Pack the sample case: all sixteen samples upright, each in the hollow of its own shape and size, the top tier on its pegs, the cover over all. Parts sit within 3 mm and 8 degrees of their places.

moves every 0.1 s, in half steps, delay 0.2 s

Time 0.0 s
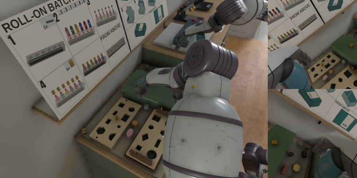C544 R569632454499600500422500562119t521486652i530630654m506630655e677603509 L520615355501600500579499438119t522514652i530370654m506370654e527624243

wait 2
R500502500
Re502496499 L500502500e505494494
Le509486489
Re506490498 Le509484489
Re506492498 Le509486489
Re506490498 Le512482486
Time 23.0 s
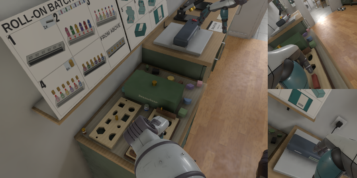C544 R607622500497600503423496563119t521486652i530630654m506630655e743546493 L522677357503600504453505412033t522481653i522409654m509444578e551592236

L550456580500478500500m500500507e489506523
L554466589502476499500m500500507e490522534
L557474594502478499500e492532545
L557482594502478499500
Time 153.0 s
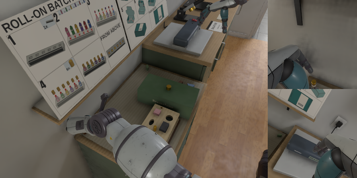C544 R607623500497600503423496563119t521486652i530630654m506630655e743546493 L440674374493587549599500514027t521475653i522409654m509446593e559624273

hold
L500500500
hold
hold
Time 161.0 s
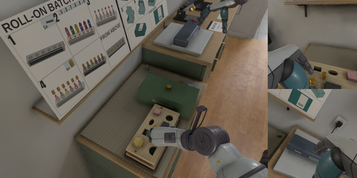C544 R607622500497600503423496563119t521486652i530630654m506630655e743546493 L523668357497586551600501504027t520477654i522413655m509446588e604627225

L494478605494498499500e461556611
L496482611496498501500m499500502e464552619
L496488611496498501500e468546621
L496486611m500500501e471538621
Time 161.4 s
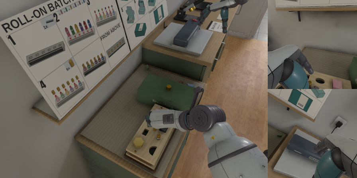C544 R607622500497600503423496563119t521486652i530630654m506630655e743546493 L522661373497587549600501505023t521472653i522413655m509446591e597635240

L494492609497498500500e474530619
L496494611e479524618
L494492612498498501500e479516618
L496498611
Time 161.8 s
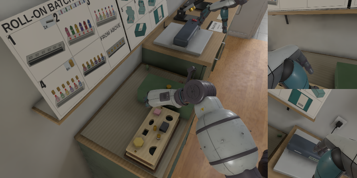C544 R608623500497600503423496563119t521486652i530630654m506630655e743546493 L522659395496589546600502506023t521472654i522413655m509446593e591643265

L496500611498498501500
L496498611
L497502613497500500500e486494611
L496504611e485488606
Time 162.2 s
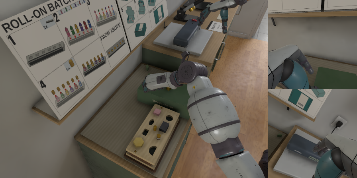C544 R607623500497600503423496563119t521486652i530630654m506630655e743546493 L521657419495589545600502507023t521472654i522413655m509446593e587646289

L494506612498498501500e485482604
L497510613e462466591
L500514613e438450581
L496518611498500501500e451450584
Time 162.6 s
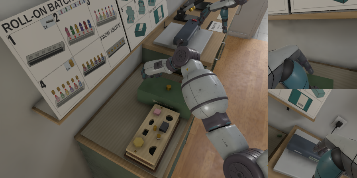C544 R607623500497600503423496563119t521486652i530630654m506630655e743546493 L520658442495590543600502507023t521472654i522413655m509446593e585643312

L496524608499500498500e485462596
L496526608499500498500e505466604
L499534606e513466604
L498540604498498501500e517460603
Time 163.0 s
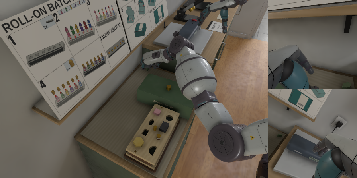C544 R607622500497600503423496563119t521486652i530630654m506630655e743546493 L520661464494591541600503508023t521472654i522413655m509446593e577634331

L500550596e515456597
L501554585500500500500e500446586
L501554560500500500500e489452560
L500544534e486464535
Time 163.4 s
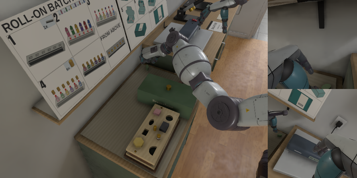C544 R608623500497600503423496563119t521486652i530630654m506630655e743546493 L519668485494592540600503508023t521472654i522413655m509446593e580626352

L500530510e492484513
L498510501e496496501
hold
hold
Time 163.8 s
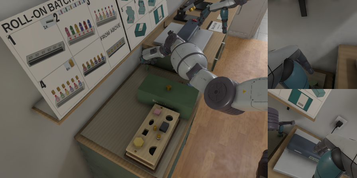C544 R607623500497600502423496563119t521486652i530630654m506630655e743546493 L519677494493592539600504509023t521472654i522413655m509446593e578618362

hold
hold
L498514497
L497524495500502500500e493496497
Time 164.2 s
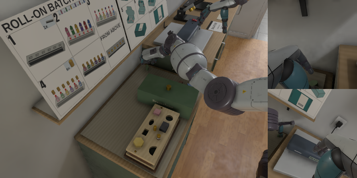C544 R607622500497600503423496563119t521486652i530630654m506630655e743546493 L519677494493592540600504509023t521472654i522413655m509446593e578618361

L498530497e489492498
L496524498e488490501
L502522499e492492503
L500514500e492492503
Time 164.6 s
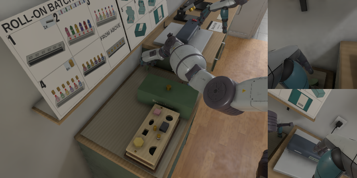C544 R608622500497600503423496563119t521486652i530630654m506630655e743546493 L518680493493592540600504508023t521472654i522413655m509446593e577617361

hold
hold
hold
hold
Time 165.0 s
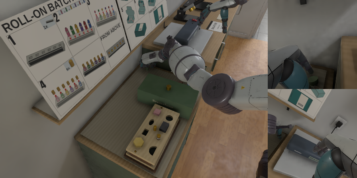C544 R608623500497600503423496563119t521486652i530630654m506630655e743546493 L518684493493592540600504508023t521472654i522413655m509446593e575616362

hold
hold
L503500500
hold
L502500499
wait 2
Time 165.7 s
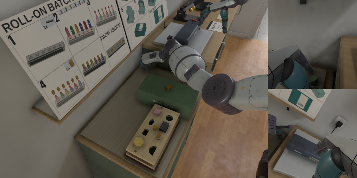C544 R608623500497600503423496563119t521486652i530630654m506630655e743546493 L518684493493592540600504508023t521472654i522413655m509446593e575616361

Lt500497500i500503500
Lt500494500i501506500
Li501507500
Lt500495500i501507500
Lt500495500i500506500
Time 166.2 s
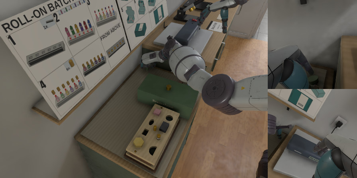C544 R608623500497600503423496563119t521486652i530630654m506630655e743546493 L518684493493592540600504508017t521468654i523417655m509446593e575616361

Lt500495500i501506500
Lt500495500i501506500
Lt500495500i501506500
Lt500498500
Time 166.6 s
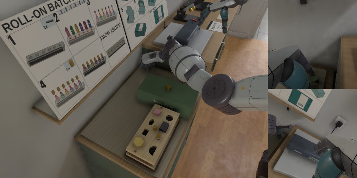C544 R608623500497600503423496563119t521486652i530630654m506630655e743546493 L518684493493592540600504508007t521462654i524424655m509446593e575616361

Lt500496499i500504499
Lt501493497i501507497m500500497
Lt501490496i502510496m500501496
Lt501490497
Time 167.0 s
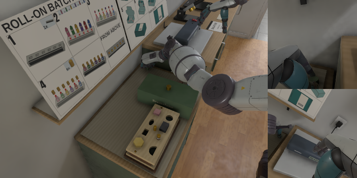C544 R608623500497600503423496563119t521486652i530630654m506630655e743546493 L518684493493592540600504508005t521461654i524427656m509446593e575616361

Lt501490498m500500496
Lm500500496
Lm500500496
Lm500500496
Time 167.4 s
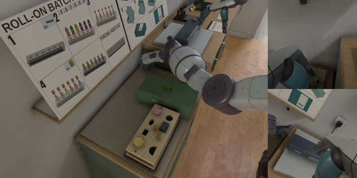C544 R608623500497600503423496563119t521486652i530630654m506630655e743546493 L518684493493592540600504508003t521461653i525428655m509446587e575616361

hold
L500492500m500500496
L500480500
L499458496
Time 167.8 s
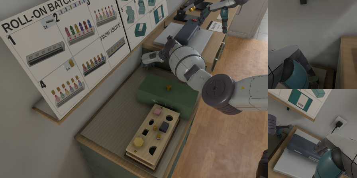C544 R608623500497600503423496563119t521486652i530630654m506630655e743546493 L518684493493592540600504508003t521460653i525427655m509446583e575616361

L498438487500502500500m500499498
L496420466500504500500e457504447
L495412445500506500500e447506425
L494420423500510500500
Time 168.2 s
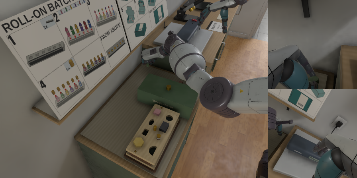C544 R608623500496600502423496563119t521486652i530630654m506630655e743546493 L518674491493592540600504507003t521460653i525427655m509446580e573616358

L496434407499512498500
L495452396499514498500
L497462392499514498500e457510378
L496476387499514498500e460506374
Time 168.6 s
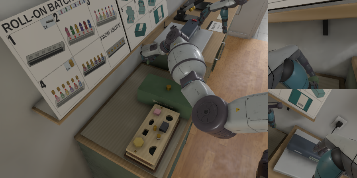C544 R607623500497600502423496563119t521486652i530630654m506630655e743546493 L518659475496592540600504501004t521460653i525427655m509445579e562619340

L496482385499514498500e466502372
L497492382499514498500e474500371
L496494385500514497500e479492370
L498500384500512497500t503490497m500499499e484486371
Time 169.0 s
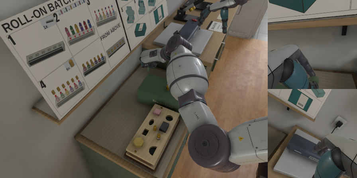C544 R608623500497600502423496563119t521486652i530630654m506630655e743546493 L518655452500592540600504491004t521460653i525427655m509445579e555621315

L498504384499512498500e487482372
L496506385499514498500e492474371
L496510385499514498500e494468371
L496510385499514498500e497460372
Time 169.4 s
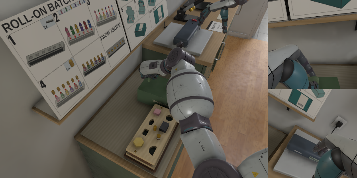C544 R608623500496600502423496563119t521486652i530630654m506630655e743546493 L517655429503592540598504483004t522460653i525427655m509444578e551619289

L498512384499514498500e501452374
L499510385500514497500e504442374
L498508386500516497500
L499508385499520498500
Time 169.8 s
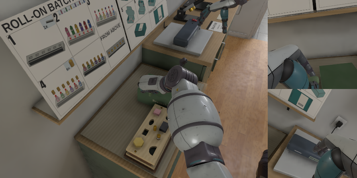C544 R607622500496600502423496563119t521486652i530630654m506630655e743546493 L516657406507592539596503474004t522460653i525427655m509444578e550611264

L497506389500524500500
L496516412502524499500
L498532438500520497500
L498546467500512497500
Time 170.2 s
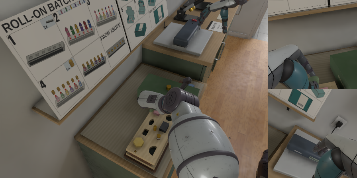C544 R607622500496600502423496563119t521486652i530630654m506630655e743546493 L516659383513592537592503461004t522460653i525427655m509444578e552597240

L497548485499506498500
L499534496
L500514500
hold
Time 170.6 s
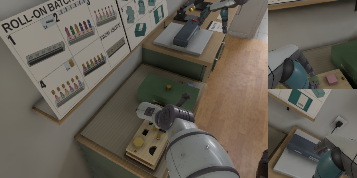C544 R608623500497600502423496563119t521486652i530630654m506630655e743546493 L516668376517592536589502454004t522460653i525427655m509444578e553592233

hold
L500504497500496500500e498500501
L500510497498494501500
L500512500498494501500
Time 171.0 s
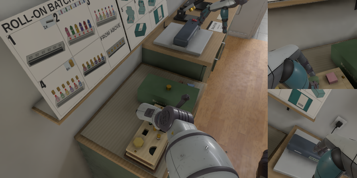C544 R608622500497600503423496563119t521486652i530630654m506630655e743546493 L516668376517592536589502454004t522460653i525427655m509444578e553592233

L500508503
L500510500
L499510498
L500506500
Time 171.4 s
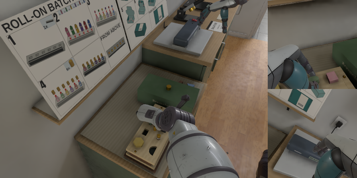C544 R607622500497600503423496563119t521486652i530630654m506630655e743546493 L516670376515592536590502457004t522460653i525427655m509444578e554594234

hold
Lt501491498i501510497
hold
Lt500493499i500508498
L500502500t500498499i500503499
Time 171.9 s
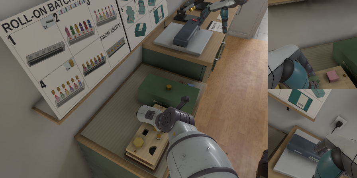C544 R607623500497600502423496563119t521486652i530630654m506630655e743546493 L516671376515592536590502457004t523460653i525427655m509444578e554594234

L500504500t501500500i501500500
Lt501501500i501500500
Lt500501500i500499500
Lt500502500
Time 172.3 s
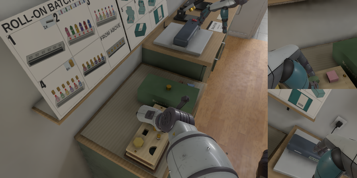C544 R608623500497600503423496563119t521486652i530630654m506630655e743546493 L516671376515592536590502457005t522460653i524426655m509444578e554594234

Lt500505500i500498499
Lt500506500i500497499
Lt500507500
hold
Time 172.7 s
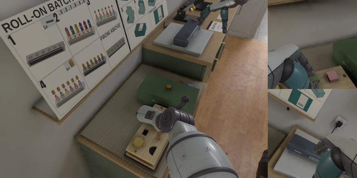C544 R608623500497600502423496563119t521486652i530630654m506630655e743546493 L516672376515592536590502457006t523461652i524424655m509444578e554594234

L502500499t498507501i499496501m500501503
L502490499t498511501i499493500m500502508
L501478502t497514501i498491500m500502509
L506464515498502501500t499508501m500501509
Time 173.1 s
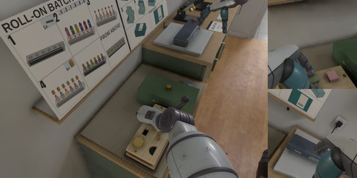C544 R608623500497600503423496563119t521486652i530630654m506630655e743546493 L516672376515592536590502457013t523466652i524420655m509445579e554594234

L518460532497504502500t500499500i499497500m500499507
L536462561493508505500t501495500
L549468583489510505500t500495500e478536569
L557470597486510508500e476546591
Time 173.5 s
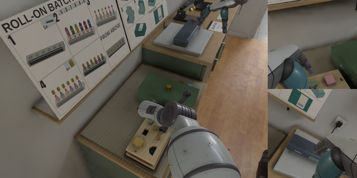C544 R607622500497600503423496563119t521486652i530630654m506630655e743546493 L517665379515593535590502456028t521477654i522412655m509447590e553594235

L558472599487510509500m500500501e478548599
L561478599487510509500e482550606
L561478599489510508500e485544614
L559478600487512509500
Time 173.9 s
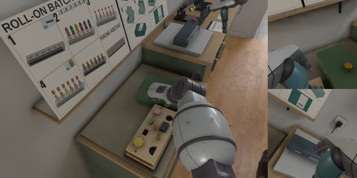C544 R608623500497600503423496563119t521486652i530630654m506630655e743546493 L528659397512596526586503449023t521472654i522412655m509446592e549602251

L561486599487512509500
L562496601487512509500e498534624
L560504602489510508500e502528626
L561516599489510508500e509526623
